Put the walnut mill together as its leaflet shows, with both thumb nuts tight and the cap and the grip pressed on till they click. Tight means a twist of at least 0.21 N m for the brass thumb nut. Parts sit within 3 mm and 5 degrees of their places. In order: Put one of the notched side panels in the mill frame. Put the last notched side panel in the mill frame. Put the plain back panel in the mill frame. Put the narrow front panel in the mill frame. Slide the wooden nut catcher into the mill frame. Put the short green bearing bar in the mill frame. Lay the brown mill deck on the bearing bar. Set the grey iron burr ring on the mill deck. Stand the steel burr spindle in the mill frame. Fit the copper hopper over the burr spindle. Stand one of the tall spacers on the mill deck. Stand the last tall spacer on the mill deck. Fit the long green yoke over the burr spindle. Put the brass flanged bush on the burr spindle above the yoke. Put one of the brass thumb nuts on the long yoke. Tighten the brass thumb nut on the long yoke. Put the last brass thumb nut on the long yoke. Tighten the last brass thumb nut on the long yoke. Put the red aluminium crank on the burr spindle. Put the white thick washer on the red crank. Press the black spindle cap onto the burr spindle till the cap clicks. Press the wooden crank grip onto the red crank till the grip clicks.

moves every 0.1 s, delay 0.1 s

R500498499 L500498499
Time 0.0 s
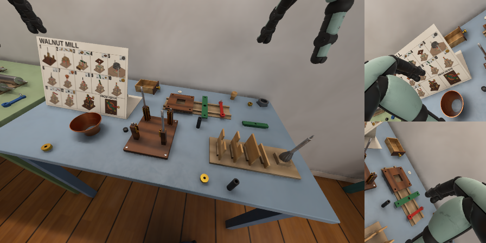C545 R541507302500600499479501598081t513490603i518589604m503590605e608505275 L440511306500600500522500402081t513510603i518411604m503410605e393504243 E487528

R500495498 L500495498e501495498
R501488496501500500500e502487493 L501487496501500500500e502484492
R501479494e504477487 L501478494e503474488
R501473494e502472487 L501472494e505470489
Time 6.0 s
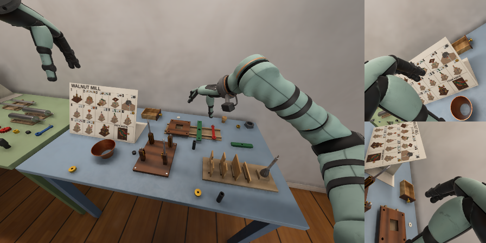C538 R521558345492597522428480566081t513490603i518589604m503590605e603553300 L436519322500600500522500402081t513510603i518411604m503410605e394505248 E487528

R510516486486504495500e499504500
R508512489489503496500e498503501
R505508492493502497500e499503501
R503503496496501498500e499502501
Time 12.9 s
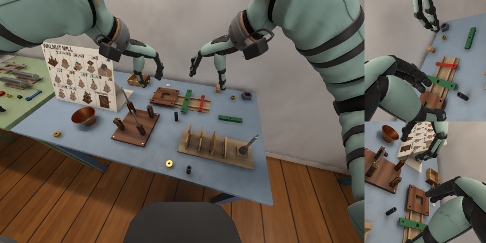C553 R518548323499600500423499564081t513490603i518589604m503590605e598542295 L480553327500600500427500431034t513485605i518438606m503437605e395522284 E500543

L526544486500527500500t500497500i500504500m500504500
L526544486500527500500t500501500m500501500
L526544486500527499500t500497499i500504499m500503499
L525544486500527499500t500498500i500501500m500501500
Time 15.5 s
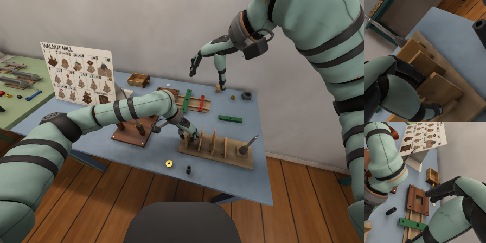C553 R518548323499600500423499564081t513490603i518589604m503590605e598542295 L507613313500600499403500524022t513478605i518444605m503443605e417569296 E500543

L500502499
hold
hold
Lt500495500i500503500m500503500
Lt500494500i501503500m500505499
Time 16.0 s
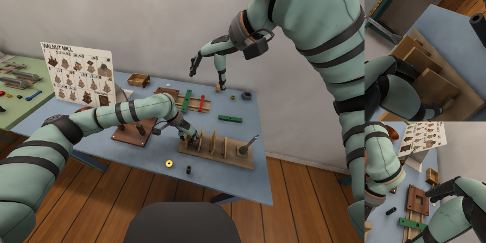C553 R518548323499600500423499564081t513490603i518589604m503590605e598542295 L507615313500600499403500524022t513478605i518444605m503443605e417571296 E500543

Lt500494500i501503500
Lt501493500i500504500m500505499
Lt501492499m500505499
Lt501492498i500504499
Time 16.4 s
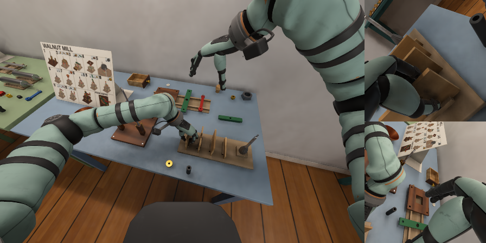C553 R518548323499600500423499564081t513490603i518589604m503590605e598542295 L507615313500600499403500524010t513471605i518448605m503449604e417571296 E500543

Lt501493498i500505499m500505499
Lt501492498i500505499m500505498
Lt501491497
Lt500491497i499505499
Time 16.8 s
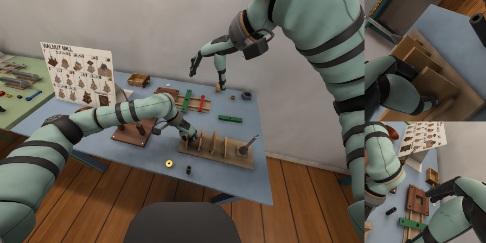C553 R518548323499600500423499564081t513490603i518589604m503590605e598542295 L507615313500600499403500524002t514467604i518451605m503452604e417571296 E500543

Lt500490497
Lt499490496
L500497499t499489496i500504498
L499488499
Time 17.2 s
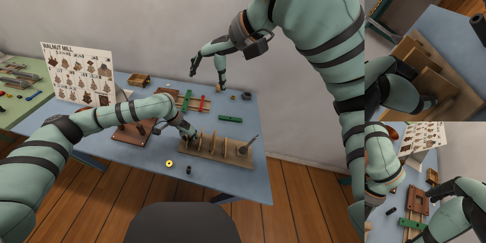C553 R518548323499600500423499564081t513490603i518589604m503590605e598542295 L507615313500600499403500524002t513466604i518452605m503452604e417571296 E500543

L496478501
L484475511
L471476520
L462478525
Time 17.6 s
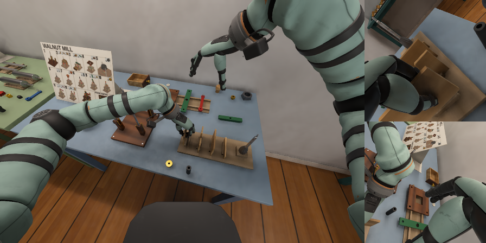C553 R518548323499600500423499564081t513490603i518589604m503590605e598542295 L502607317500600500403500524002t513466604i518451605m503452604e414566296 E500543

L459479527
L458479527
L458479526
L458478525
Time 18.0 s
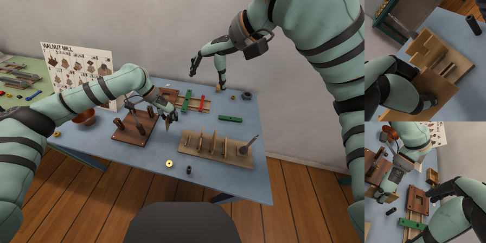C553 R518548323499600500423499564081t513490603i518589604m503590605e598542295 L484598328500600499403500524002t513466604i518451605m503452604e406560293 E500543

L457477523501501500500
L456476519
L455476516
L455475513
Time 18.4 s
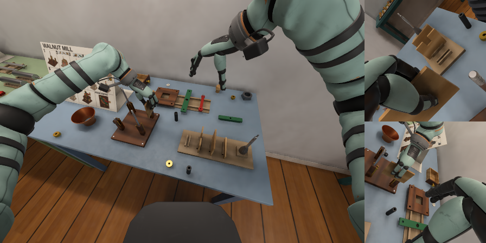C553 R518548323499600500423499564081t513490603i518589604m503590605e598542295 L465588338501600500403501525002t513465604i518451605m503452604e399554290 E500543

L454474509
L452478503
L453486500
L461507499
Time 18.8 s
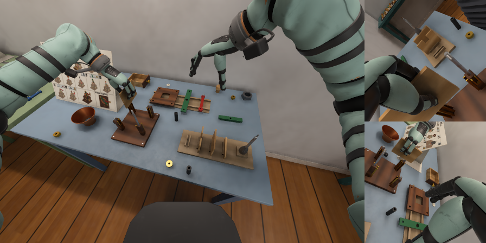C553 R518548323499600500423499564081t513490603i518589604m503590605e598542295 L444578342501600501403501525002t513465604i518451605m503452604e393547286 E500543

L472527499
L485531499
L495525499500501501500
L500513499
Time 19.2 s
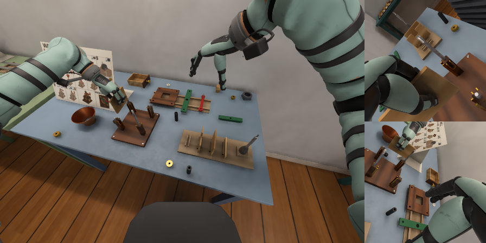C553 R519548323500600500423499564081t513490603i518589604m503590605e599542295 L433589342501600500403501525002t513465604i518451605m503452604e389551282 E500543

hold
hold
hold
hold
hold
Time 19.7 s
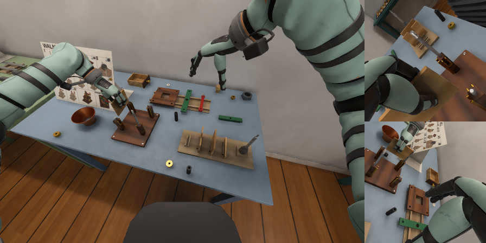C553 R518548323500600500423499564081t513490603i518589604m503590605e598542295 L433591342500600500403500526002t513465604i518451605m503452604e389552282 E500543

hold
L502498498
hold
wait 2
L494501499503502497500
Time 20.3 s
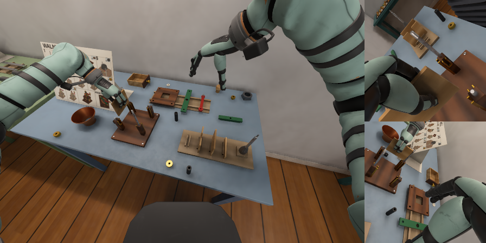C553 R518548323500600500423499564081t513490603i518589604m503590605e598542295 L434591342500600500403500526002t513465604i518451605m503452604e389552282 E500543

L488504500506503495500
L489507499506502496500
L495508498504502498500
L499506498
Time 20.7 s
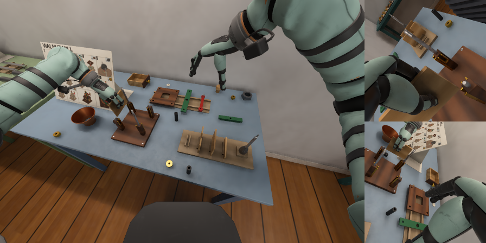C553 R518548323499600500423499564081t513490603i518589604m503590605e599542295 L430594342506600507404503529002t513465604i518451605m503452604e387555279 E500543

L500504498500500500500
L501503498499500501500
L501502498497500501500
L501501500496500501500
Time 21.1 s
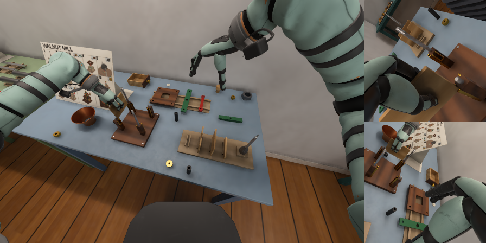C553 R518548323500600500423499564081t513490603i518589604m503590605e598542295 L430597342506600507405504530002t513465604i518451605m503452604e387556279 E500543

L501501501496500501500
L501503500497500501500
L501503500497500501500
L501501500
